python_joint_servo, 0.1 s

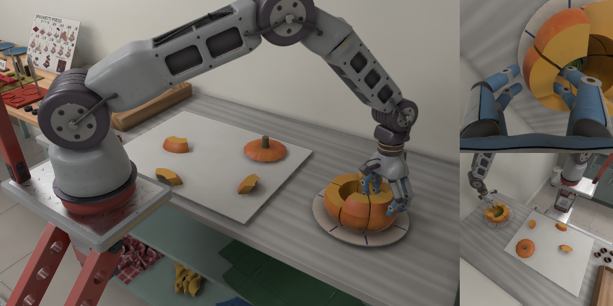R joints 44 63 73 -11 42 -99, 666 -511 98, -6 -12 -99, 46 88 -13, 51, tips 18 -34 146, 18 34 146, -18 34 147, -18 -34 147. Torso joints 552. Base. Camera -193 -627 751, 69 49 -54, 57 -82 -2
arm.servo_j([0.777, 1.099, 1.274, -0.190, 0.733, -1.726])
arm.gripper.move(0.051)
arm.move_thumb(0.018, -0.034, 0.146)
arm.move_index(0.018, 0.034, 0.146)
arm.move_middle(-0.018, 0.034, 0.147)
arm.move_ring(-0.018, -0.034, 0.147)
torso.move(0.552)
base.move(0.000, 0.000, 0.000)

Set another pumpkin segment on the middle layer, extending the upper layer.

arm.servo_j([0.762, 1.072, 1.293, -0.189, 0.742, -1.713])
arm.gripper.move(0.052)
